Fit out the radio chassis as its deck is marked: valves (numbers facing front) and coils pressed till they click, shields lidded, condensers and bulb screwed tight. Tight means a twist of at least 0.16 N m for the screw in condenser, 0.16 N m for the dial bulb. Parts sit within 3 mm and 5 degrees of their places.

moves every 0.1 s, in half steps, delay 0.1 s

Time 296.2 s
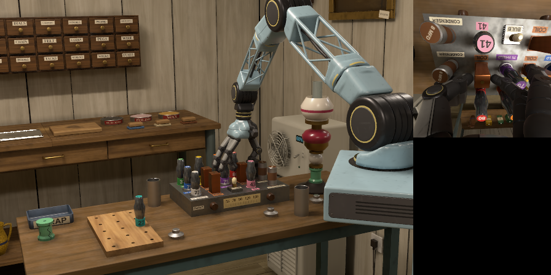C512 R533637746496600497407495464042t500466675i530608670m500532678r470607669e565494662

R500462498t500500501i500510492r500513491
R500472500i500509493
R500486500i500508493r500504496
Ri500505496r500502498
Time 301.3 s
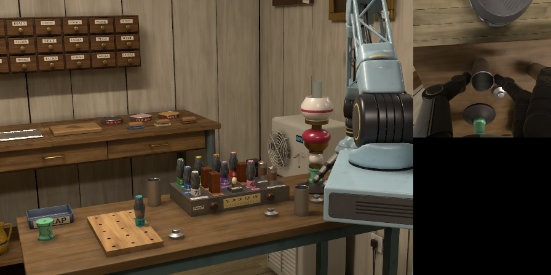C512 R627647703495600499404495472044t500465676i530621660m500533677r470623658e619473654

Rt500544479i500493506m500439463r500492506
Rt500544479i500491507m500438463r500492506
Ri500492506r500492506
R500498500i500494504r500492505
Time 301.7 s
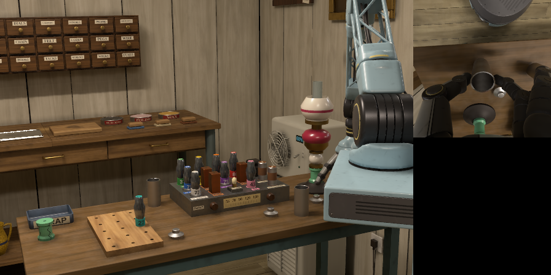C512 R627647703495600499404495472042t500467675i530613667m500532677r470613666e619473654

R500490500i500496503r500492505
R500480500i500496502r500492505
R500470500i500496503r500492505
R500468498i500498501r500492505
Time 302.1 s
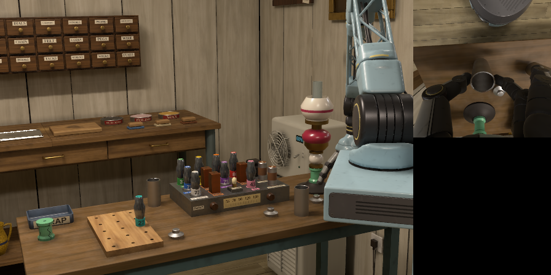C512 R627643703495600499404495472042t500467675i530607671m500532677r470604672e618471652

R500478498i500497502r500492504
Ri500500499
hold
Rr500497501
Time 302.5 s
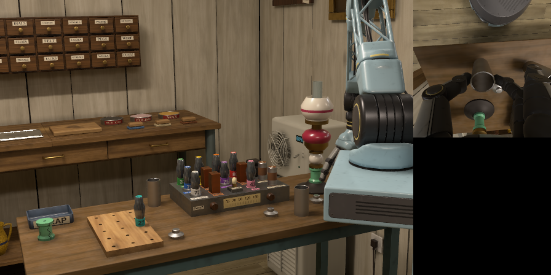C512 R627641703495600499404495472042t500467675i530602674m500532677r470596676e618469650

hold
R500492500
R500478500
R498452500
R498422500
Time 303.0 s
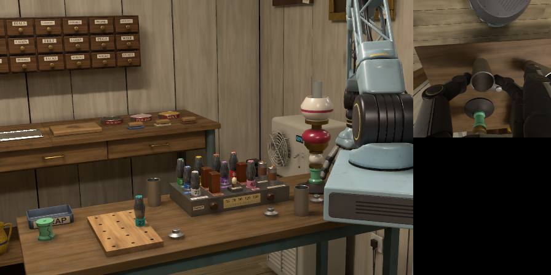C512 R627636703495600499404495472042t500467675i530602674m500532677r470594676e617467647

R488408505
R471410510
R439428520498500500500
R408448530
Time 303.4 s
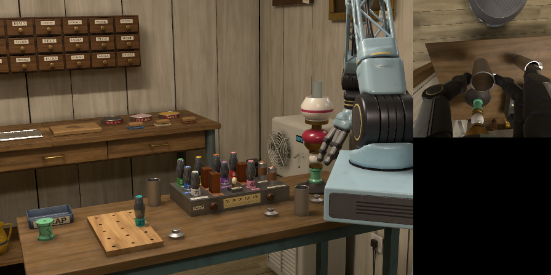C512 R621619705495600499404495472042t500467675i530602674m500532677r470594676e612458635

R386464538
R378472540e440502500
R376472540e440506502
R376474540500500502500e444508504
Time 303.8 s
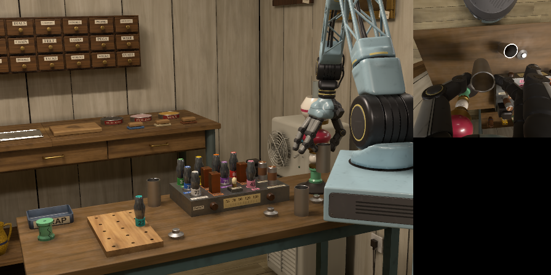C512 R598612713495600498404495472042t500467675i530602674m500532677r470594676e600458634

R376474540
R378474540
R378472540
R378472540500498502500
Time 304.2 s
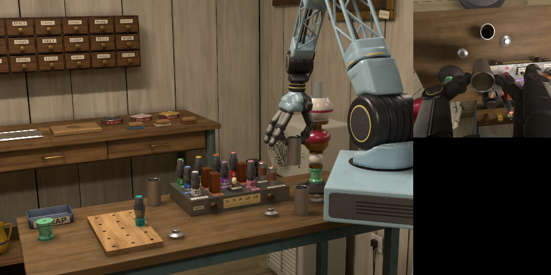C512 R573607721495600498404495472042t500467675i530602674m500532677r470594676e589461636

R378472540
R376474540
R376472540
R376474540
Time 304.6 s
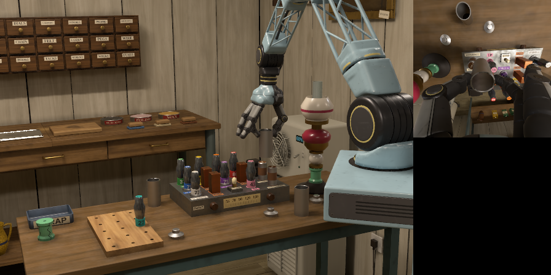C512 R548601729495600498404494471042t500467675i530602674m500532677r470594676e579466639

R378476540
R382478538
R396496533
R414524528
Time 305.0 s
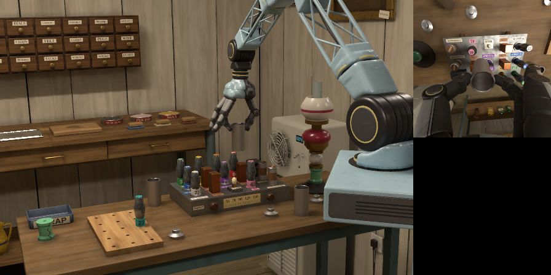C512 R524597736495600497404494471042t500467675i530602674m500532677r470594676e569474644

R439560520
R469592512e468548532
R492602503e476544530
R500596500502498502500e484538527
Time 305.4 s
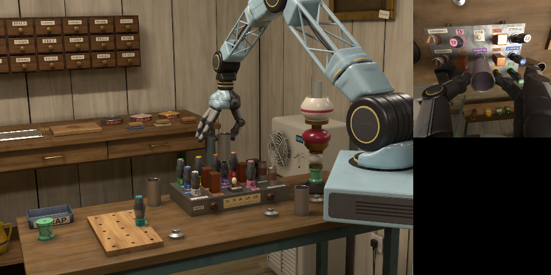C512 R515613739495600497404494471042t500467675i530602674m500532677r470594676e561484651

R502574500
R502550500
R502524500
R500510498
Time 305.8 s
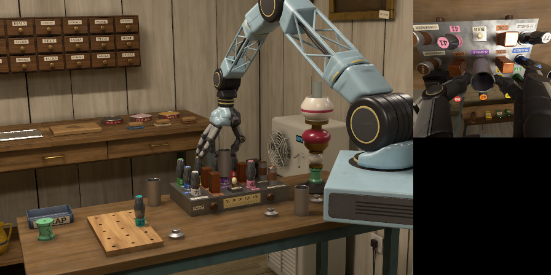C512 R516625739494600498405494470042t500467675i530602674m500532677r470594676e560489654

hold
hold
hold
hold
hold
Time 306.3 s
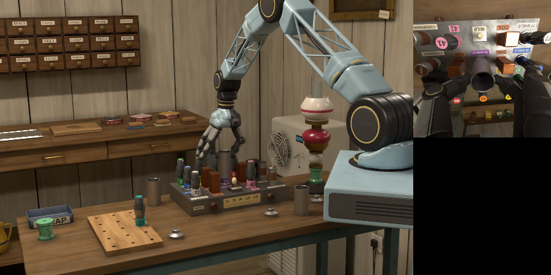C512 R515625739494600498405494470042t500467675i530602674m500532677r470594676e560489654

hold
R500508498
R500516496
R500520496
R500516498
R500514498
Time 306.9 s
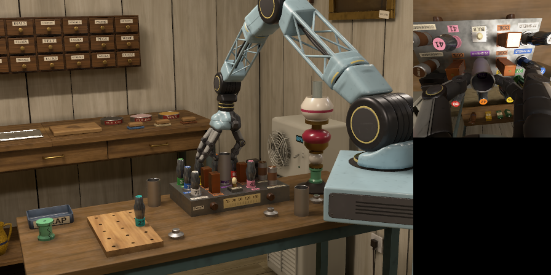C512 R515628739494600498405494470042t500467675i530602674m500532677r470594676e559490655

R500512498
R500508500
hold
hold
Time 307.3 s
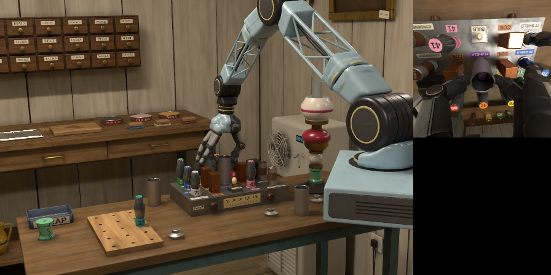C512 R515630738494600498405494470042t500467675i530602674m500532677r470594676e559491656

hold
R500508500
R500514500
R500518500
R500516498
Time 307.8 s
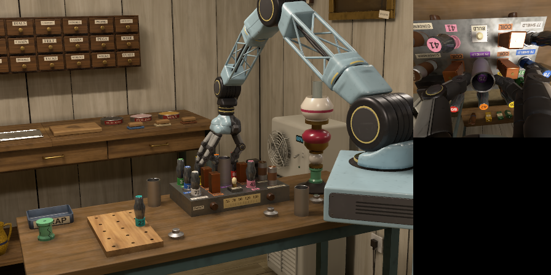C512 R515631739494600498405494470042t500467675i530602674m500533677r470594676e559492657

hold
R500512498498500500500
hold
hold
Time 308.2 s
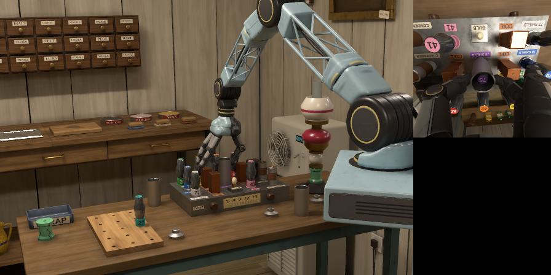C512 R515632739494600498405494470042t500467675i530602674m500533677r470594676e559492657

R500504500t500533487i500505497m500449475
R500500500t500512497i500502499m500481495
Rt500499500i500501500m500499500
Ri500499500m500500501
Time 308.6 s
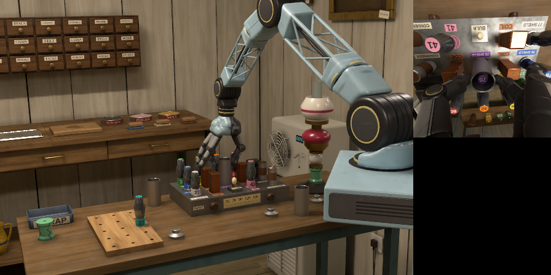C512 R515632739494600498405494470045t500466675i530603674m500534677r470594676e559492657

Rm500499500
Rt500500499m500499500
Rt500497500i500505497m500502499r500506497
Rt500493501i500511493m500506500r500514493
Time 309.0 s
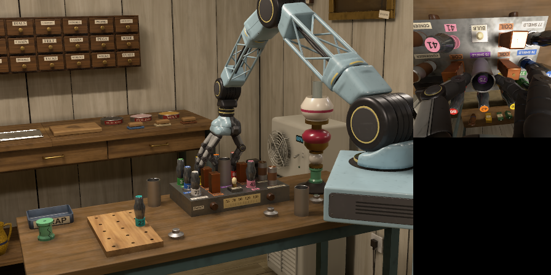C512 R515632739494600498405494470048t500464675i530602673m500536678r470595676e559492657

Rt500491501i500515490m500507500r500517491
Rt500494501i500515490m500504500r500516490
Rt500498500i500512490m500501500r500516489
R500488500t500497500i500508493m500502500r500513490
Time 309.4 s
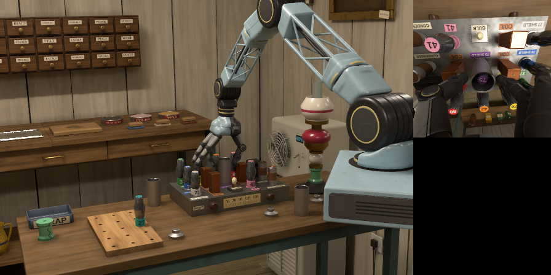C512 R515633739494600498405494470061t500457676i530619662m500541678r470615665e559492657

R502474500t500494500m500506500r500509493
R515454489500502500500t500492500m500508500
R532442476500504500500r500504496
R561444456500508500500i500505496r500502498
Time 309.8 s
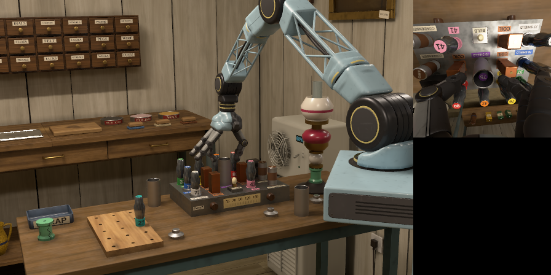C512 R518625737494600498404494472074t500451676i530620661m500548678r470623658e562486653

R586460436500510500500
R601488425500512498500i500505496r500503497
R603510423500512498500i500502498e537446459
R603528423498514498500e534460470
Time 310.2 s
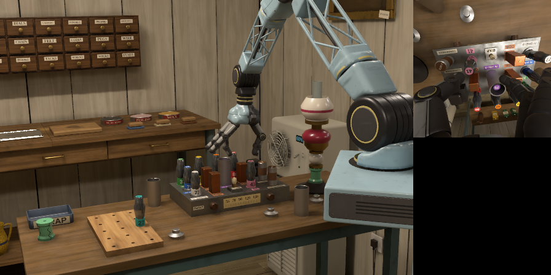C512 R537621723494600499402494479076t500449675i530624658m500549678r470622659e571472644

R603536425498514498500i500501499
R603538425498512500500i500503497
R601538425500512500500i500503497
R601538423500512498500
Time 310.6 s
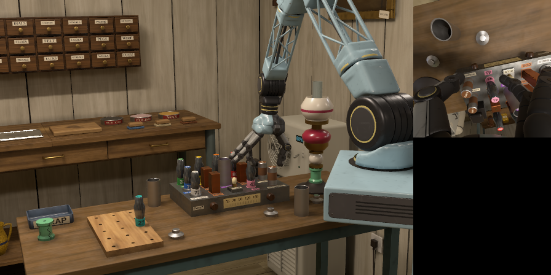C512 R558628708494600500401494488076t500449675i530623659m500549678r470622659e580466640

R599536425500512498500i500503497
R588534434498510498500
R575528445498510500500
R553520460
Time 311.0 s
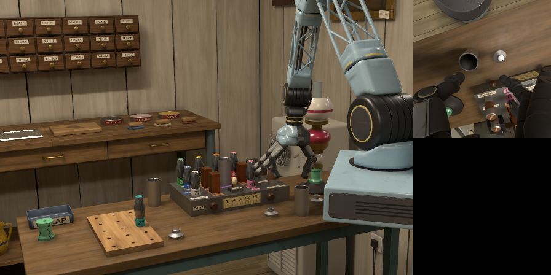C512 R576635695494600500400494496076t500449675i530622659m500549678r470622659e589464640

R534512474500504498500
R517506487
R506504496
hold
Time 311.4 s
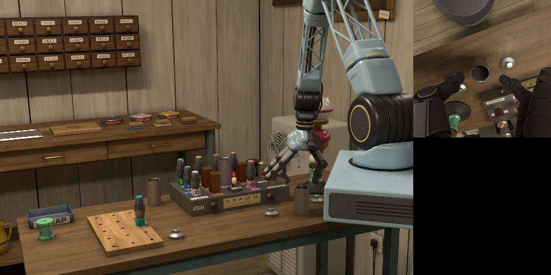C512 R581637691495600500400495498076t500449675i530622659m500549678r470622659e591463640

R500500500
hold
hold
hold
R502516502t500503500i500502498m500497500r500502498
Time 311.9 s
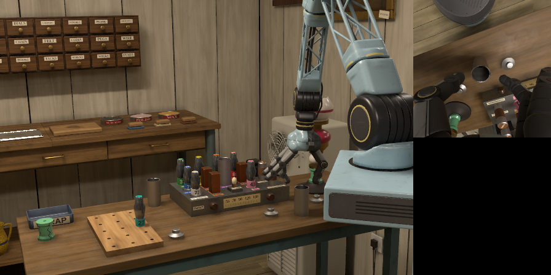C512 R581637691495600500400495498076t500449675i530622659m500549678r470622659e591463640

R502530504t500505500m500495500
R502540504
R500536502t500505500i500503497m500495500r500503497
R500528500t500505500m500495500
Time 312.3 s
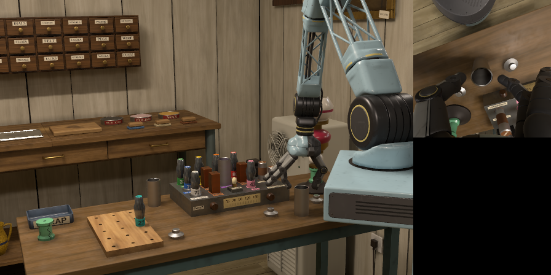C512 R582644692495600500400495498067t500454676i530621660m500544678r470621660e591468646

R500520500t500505500m500495500
Rt500505500m500495500
R500504500t500505500m500495500
Rt500505500m500496500
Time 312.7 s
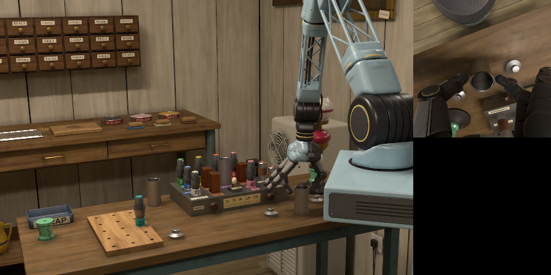C512 R582646692495600500400495498056t500459676i530621661m500539678r470621660e591470648

Rt500505500m500496500
Rt500505500m500496500
Rt500505500m500496500
Rt500500501m500500501
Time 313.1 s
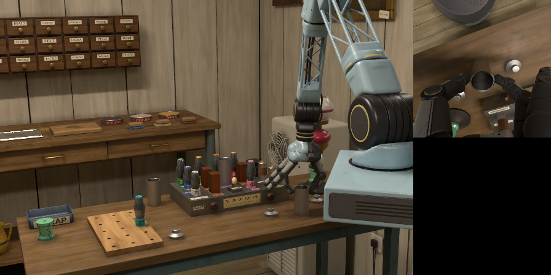C512 R582646692495600500400495498048t500464676i530621661m500535678r470621660e591470648

Rt500515496i500502498m500475493r500502498
Rt500532488i500499501m500452478r500499501
Rt500545479i500495504m500438462r500495504
Ri500493505m500440463r500493506
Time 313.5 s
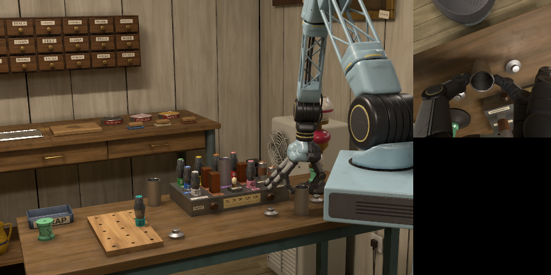C512 R582647692495600500400495498043t500466675i530618663m500532677r470619662e591470648

Rt500545479i500492506m500438463r500492506
Rt500544479i500492505r500493505
R500498500i500492505m500438462
R500490500
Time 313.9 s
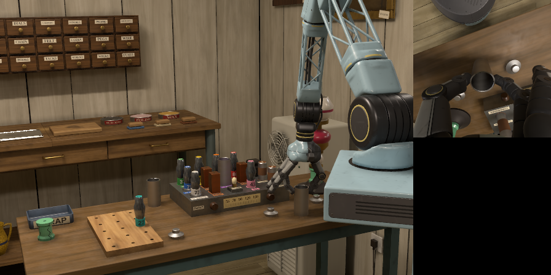C512 R582646692495600500400495498043t500466675i530608670m500532677r470607671e591470648

R500480500i500493504r500501499e497488484
R500470500i500493504e496482476
R500468498e496480474
R500478498e499488482
